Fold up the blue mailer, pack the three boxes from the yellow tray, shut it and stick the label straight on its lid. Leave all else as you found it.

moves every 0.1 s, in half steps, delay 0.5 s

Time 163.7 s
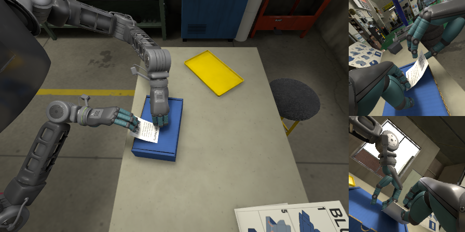C560 R467628308569572491571430491016t514533623i521564626m504564625r488565622e373639235 L483641325492600495487504599023t514473625i521436625m504435626r488435622e444612430

R502500493500500500500t501498501
Rt501498501
hold
hold
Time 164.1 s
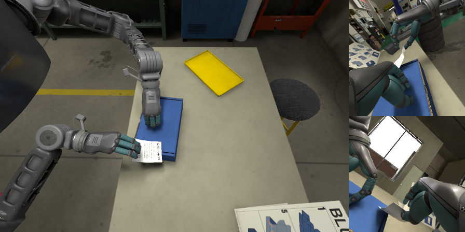C560 R472627289565575492575434490017t514532624i521564626m504564625r488565622e372632221 L478644326492600495487504599020t515471625i521436625m504436625r488435622e442612432

R505500488 L502496499
R510500475500500503500 L504492505m499500500
R509500477t500500499 L512478524496506498500
L522468550490510495500
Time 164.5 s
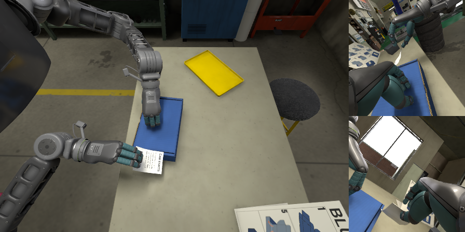C560 R474627284565576492575435490020t515529625i521564626m504564625r488565622e372629217 L478643326492600495487504599020t515471624i521436625m504435626r488435622e441612432

L530464585485516495500
L535468606481520493500m501500500
R500500500 L539468614479522491500
L541470610481522493500
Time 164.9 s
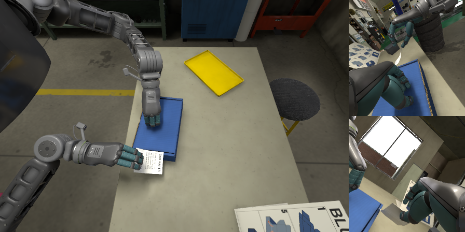C560 R474627282564576492576435490020t515529625i521564626m504564625r488565622e372627215 L478643326492600495487504599020t515471624i521436625m504435626r488435622e442612432

L535474596484520493500
L527480574488516495500
L514490544493510495500
Rt500501500
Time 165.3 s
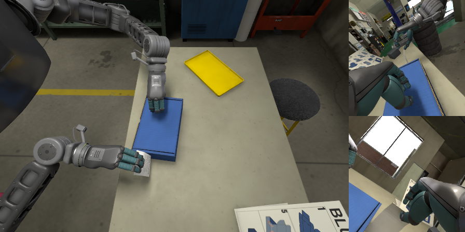C560 R475627281564577492576436490020t515529624i521564626m504564625r488565622e372627214 L484636340494599487497513599020t515471624i521436625m503435626r488435622e437606442

L500500500500500500500
hold
hold
Rt499500501
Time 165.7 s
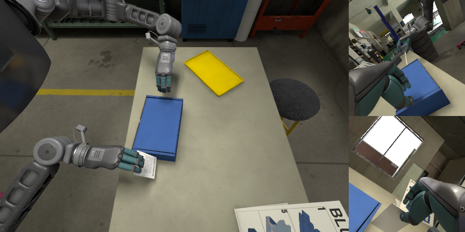C560 R475627280564577492576436490020t515529624i521564626m504564625r488565622e372626214 L491631359497597475511525596020t515471624i521436625m504435626r488435622e431601450

hold
hold
hold
hold
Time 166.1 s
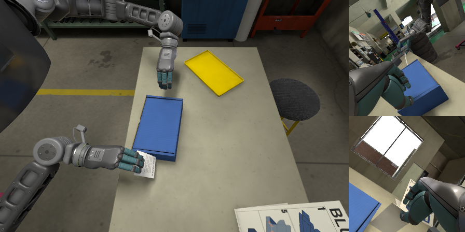C560 R475627280564577492576436490020t515530624i521564626m504564625r488565622e372627214 L492631361497596474513526596020t515471624i521436625m504435626r488435622e430600451

Rt500500499
hold
hold
R507492499
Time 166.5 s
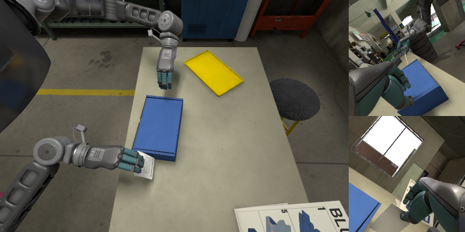C560 R475627280564577492576436490020t514530625i521564626m504564625r488565622e372627214 L492631361497597474513526596020t515471624i521436625m504435626r488435622e430600451

R516482497
R527466495497502500500t501499500
R536454493
R541446496497502500500
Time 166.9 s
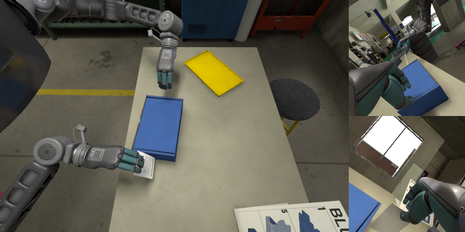C560 R475627280564577492576436490019t515530624i521564626m504564625r488565622e372627214 L492631361497597474513526596020t515471624i521436625m504435626r488435622e430600451

R541448502497502500500
R538456520496504501500
R536466543
R530480566497504500500t500501500
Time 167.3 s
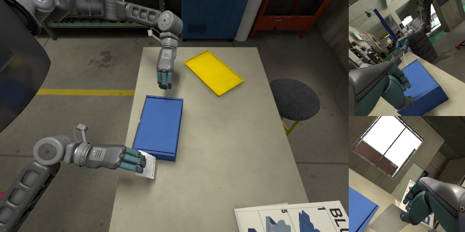C560 R478624280564577491576436490020t515529624i521564626m504564625r488565622e375627215 L492631361497597474513526596020t515471624i521436625m504435626r488435622e430600451

R522490578497504500500
R511500587496504501500
R507504589
R506508590497502500500
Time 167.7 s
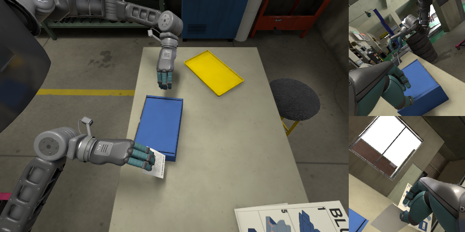C560 R486614280563577488576436490021t515529624i521564626m504564625r488565622e387630219 L492631360497597474513526596020t515471624i521436625m504435626r488435622e430600451

R507508586497502500500t499500501
R508510580
R507512573498502501500
R506514566
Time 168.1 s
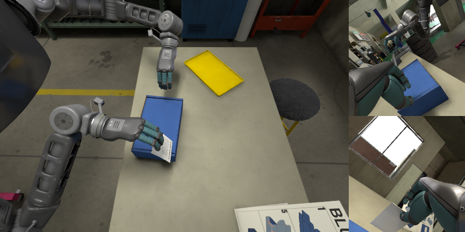C560 R491611295562577485576436490020t515529624i521564626m504564625r488565622e401635235 L492631361497597474513526596020t515471624i521436625m504435626r488435622e430600451

R507514557498500501500
R505512543t500500499
R503508529
R502504514500500500500
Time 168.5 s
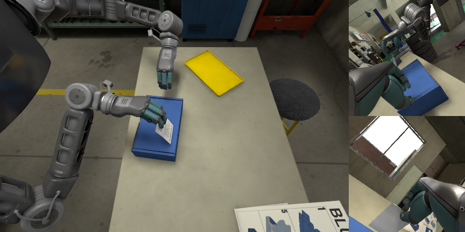C560 R492613314562576482576436490020t515529625i521564626m504564625r488565622e409637254 L492631361497597474513526596020t515471624i521436625m504435626r488435622e430600451

hold
hold
hold
hold
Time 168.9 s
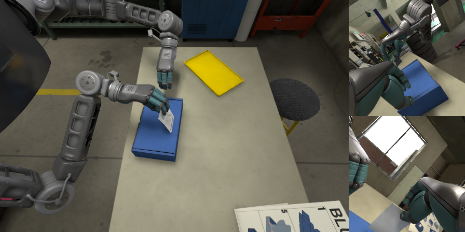C560 R493615324562576481576436490020t515530625i521564626m504564625r488565622e411637261 L492631361497597474513526596020t515471624i521436625m504435626r488435622e430600451

hold
hold
R497506500
R493512501500502500500
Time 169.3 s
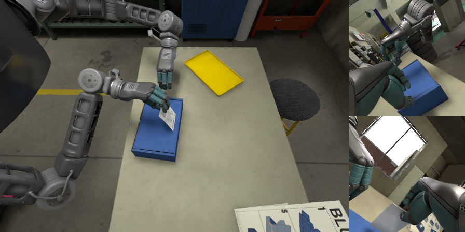C560 R494615326562576481576436490020t515529624i521564626m504564625r488565622e411637262 L492631361497597474513526596020t515471624i521436625m504435626r488435622e430600451

R488518502
R481522503500504500500
R474526504
R467528504 L500500497
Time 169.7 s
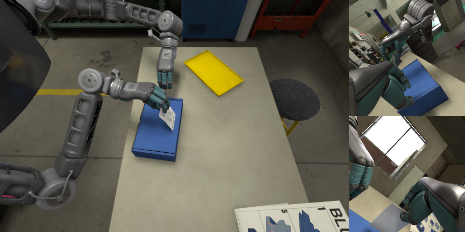C560 R494615326562576481576436490020t515529624i521564626m504564625r488565622e411637262 L492631361497597474513526596020t515471624i521436625m504435626r488435622e430600451

R464530504 L500504484504498502500
R467532504 L500508463507494502500
R471536503t501499501 L499512438511488504500
R473536502 L499514419514484507500
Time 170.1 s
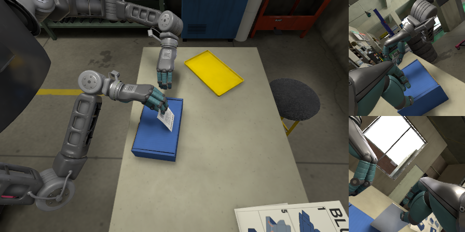C560 R491619326561576480576436489020t515529624i521564626m504564625r488565622e409638262 L492631361497597474513526596020t515471624i521436625m504435626r488435622e430600451

R476538502 L502516409516480507500
R480538501 L502516407516480507500
R486538502e488502486 L500518408516482507500
R488536502t500501499 L500518413515482505500
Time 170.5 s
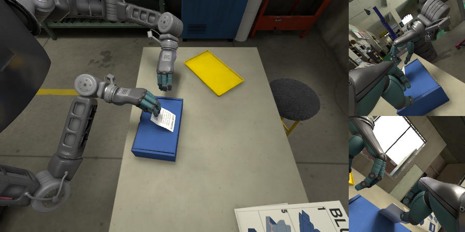C560 R485625327561576480576436489020t515529624i521564626m504564625r488565622e404640260 L492631358496597476511524597020t515471624i521436625m504435626r488435622e432601449

R494530500 L500522429512486505500
R496524501t499501499 L498526449508490503500
L497532471
Rt499499500 L496532483
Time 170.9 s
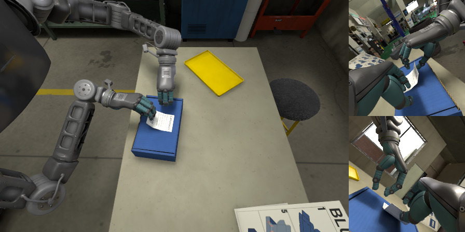C560 R480632328561576479576436488021t516528625i521564626m504564625r488565622e399641259 L492635341494599487498513599020t515471624i521436625m504435626r488435622e440606439

R502502499 L498528491
L498518491
Rt500499501 L499512496
hold
